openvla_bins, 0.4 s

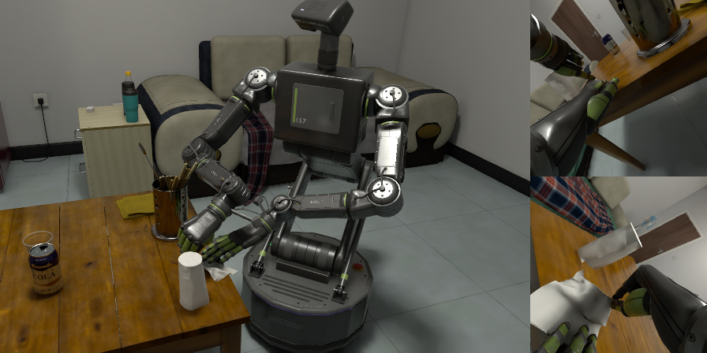R -204 220 1177, -49 82 30, -39 10 -91, 0, tips 13 38 126, 17 50 125, 7 45 63, -10 43 56, -22 41 51. L -100 253 1319, -33 91 24, 78 12 61, 29, tips 55 -104 74, 26 -143 97, 4 -153 103, -17 -145 97, -40 -123 85. Camera 1323, 5 -90 -43

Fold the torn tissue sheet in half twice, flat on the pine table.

128 128 128 128 128 128 0 128 128 128 128 128 128 128 128 128 128 128 128 128 128 128 128 131 130 128 128 128 77 128 128 128 128 128 128 128 128 128 128 128 128 128 128 128
